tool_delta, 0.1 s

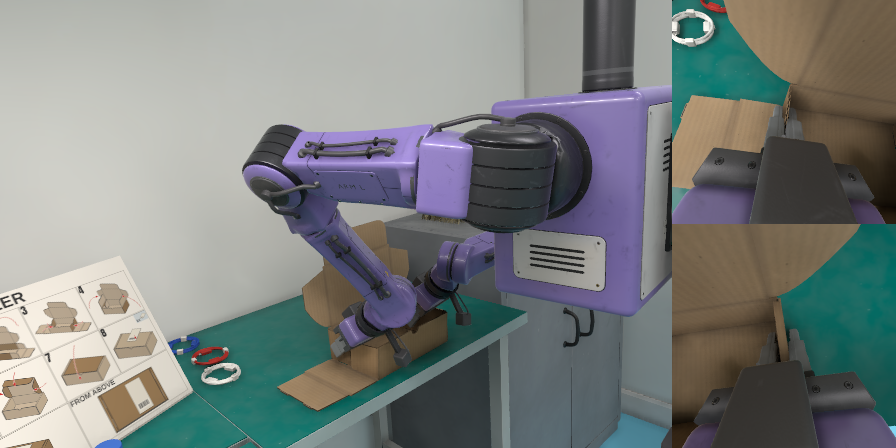R 134 471 1106, -37 75 55, 75 -11 66, 17. L -33 466 975, -49 65 57, 76 0 65, 6. Base. Camera 504, -2 21 98, 100 9 0

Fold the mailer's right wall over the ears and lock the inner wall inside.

R490499516499499499504 L495498505501501499494
